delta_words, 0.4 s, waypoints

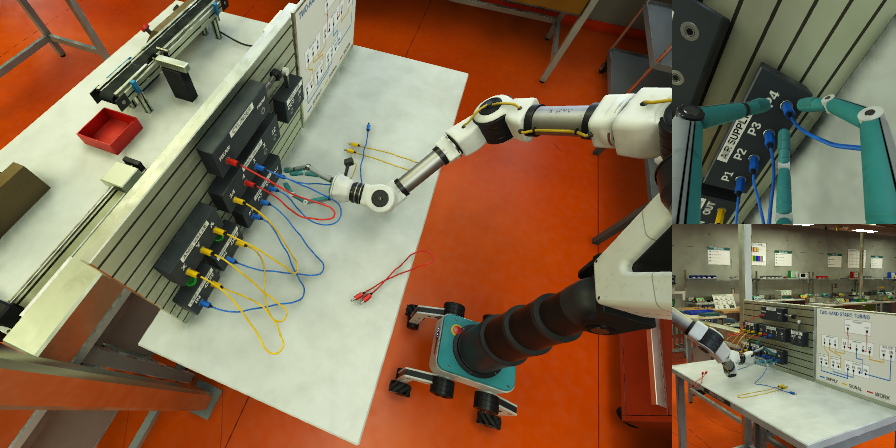R -126 808 617, -92 14 36, 13 99 -5, 35, tips 0 -24 200, 20 12 200, -21 12 199. Base. Camera 899, 2 87 49, 100 -2 0

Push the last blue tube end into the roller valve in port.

R right 98 up 18 away 27 tipnear 6 cw 14 tipright 4 close 1i500500500m500500499 B500500500
